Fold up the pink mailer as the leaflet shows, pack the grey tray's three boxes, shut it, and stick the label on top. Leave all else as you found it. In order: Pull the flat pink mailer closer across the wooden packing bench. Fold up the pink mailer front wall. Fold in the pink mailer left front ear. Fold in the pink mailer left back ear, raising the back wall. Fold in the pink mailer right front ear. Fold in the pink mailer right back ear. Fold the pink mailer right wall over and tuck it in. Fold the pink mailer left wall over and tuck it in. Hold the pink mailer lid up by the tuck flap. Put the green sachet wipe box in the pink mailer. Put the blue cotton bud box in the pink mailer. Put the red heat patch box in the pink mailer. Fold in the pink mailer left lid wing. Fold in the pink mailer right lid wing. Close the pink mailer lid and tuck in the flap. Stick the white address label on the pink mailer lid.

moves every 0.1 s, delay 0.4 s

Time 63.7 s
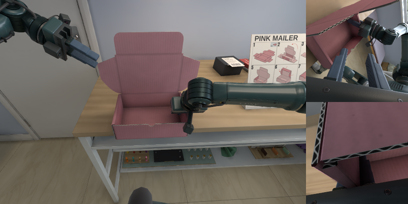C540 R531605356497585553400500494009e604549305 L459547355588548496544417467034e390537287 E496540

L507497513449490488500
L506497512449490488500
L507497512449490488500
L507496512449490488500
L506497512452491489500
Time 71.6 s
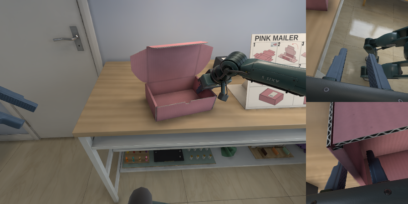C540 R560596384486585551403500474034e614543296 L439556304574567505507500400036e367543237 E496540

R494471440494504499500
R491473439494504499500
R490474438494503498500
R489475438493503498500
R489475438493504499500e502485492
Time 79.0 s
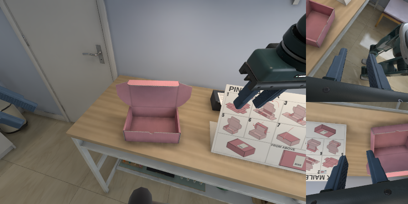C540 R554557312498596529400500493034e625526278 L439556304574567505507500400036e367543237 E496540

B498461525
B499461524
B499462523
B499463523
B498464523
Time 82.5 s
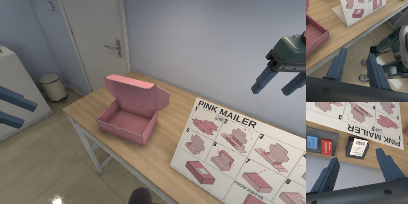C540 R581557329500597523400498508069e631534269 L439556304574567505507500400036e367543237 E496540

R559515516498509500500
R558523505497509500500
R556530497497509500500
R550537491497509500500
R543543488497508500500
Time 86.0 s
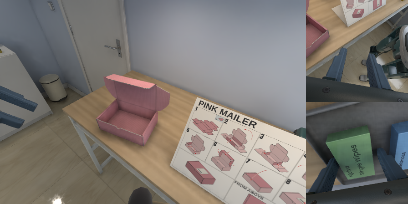C540 R663646342518594529415500553069e632552267 L439556304574567505507500400036e367543237 E496540

R500500500500500500497
hold
R500500500500500500497
hold
R500500499500500500497
hold
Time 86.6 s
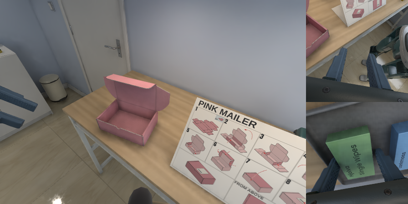C540 R663646342518594529415500553063e632552267 L439556304574567505507500400036e367543237 E496540

R500500500500500500497
hold
R500500500500500500497
hold
R500500500
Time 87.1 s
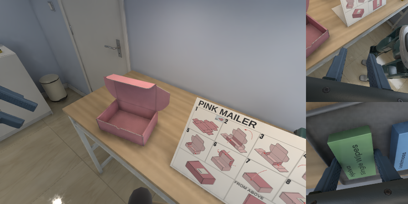C540 R663646341518594529415500553056e632552267 L439556304574567505507500400036e367543237 E496540

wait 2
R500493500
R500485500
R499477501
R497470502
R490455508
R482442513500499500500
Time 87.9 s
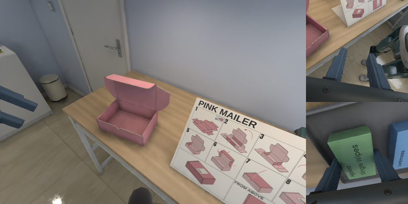C540 R663643342518594529415500553055e632551265 L439556304574567505507500400036e367543237 E496540

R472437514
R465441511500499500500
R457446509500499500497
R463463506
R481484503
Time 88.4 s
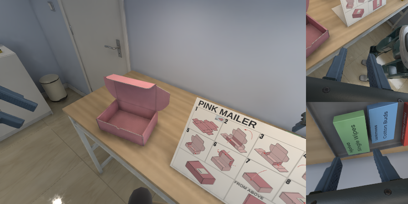C540 R655617346518594529415500552053e635546258 L439556304574567505507500400036e367543237 E496540

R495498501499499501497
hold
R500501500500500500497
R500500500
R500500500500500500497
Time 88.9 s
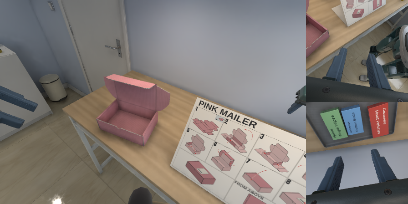C540 R641601349517594529414500551047e635544258 L439556304574567505507500400036e367543237 E496540

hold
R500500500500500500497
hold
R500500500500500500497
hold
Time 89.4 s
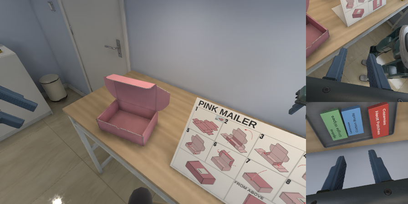C540 R641601349517594529414500551041e635544258 L439556304574567505507500400036e367543237 E496540

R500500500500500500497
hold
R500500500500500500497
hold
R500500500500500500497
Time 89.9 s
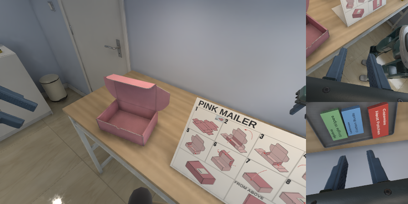C540 R641601349517594529414500551032e635544258 L439556304574567505507500400036e367543237 E496540

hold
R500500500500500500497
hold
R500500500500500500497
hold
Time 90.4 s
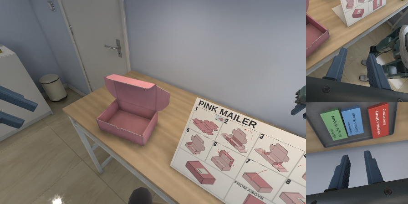C540 R641601349517594529414500551026e635544258 L439556304574567505507500400036e367543237 E496540

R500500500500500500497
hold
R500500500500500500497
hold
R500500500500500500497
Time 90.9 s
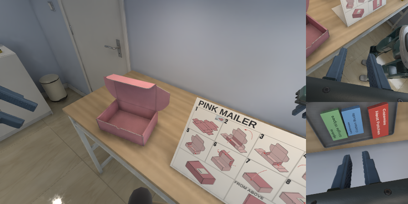C540 R641601349517594529414500551017e635544258 L439556304574567505507500400036e367543237 E496540

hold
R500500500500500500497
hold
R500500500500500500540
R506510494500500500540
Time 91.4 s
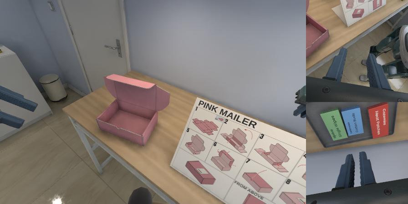C540 R641601349517594529414500551011e635544258 L439556304574567505507500400036e367543237 E496540

R514523487500501500540
R519531482500501500540
R520532481500501500540
R518533482
R516535484
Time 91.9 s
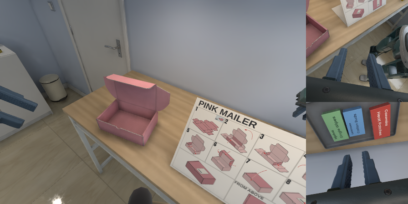C540 R644606346517594529414500551028e635545256 L439556304574567505507500400036e367543237 E496540

R513538488
R509539493500501500500
R504528497
R501512499
hold
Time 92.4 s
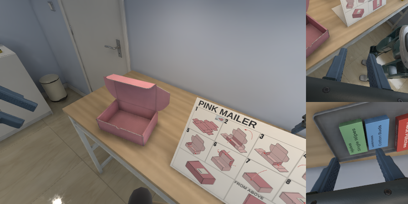C540 R653625337518594529415500552068e636546252 L439556304574567505507500400036e367543237 E496540

hold
R510510508
R520520515501499500500
R519522516
R513518511
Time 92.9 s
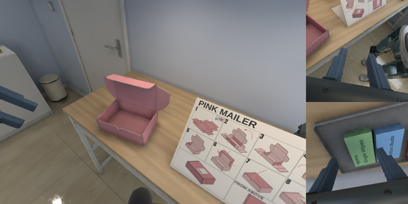C540 R654632336518594529415500553068e636547254 L439556304574567505507500400036e367543237 E496540

R506513506
R502508501
R500504500
R501503499499500500500
R507503495
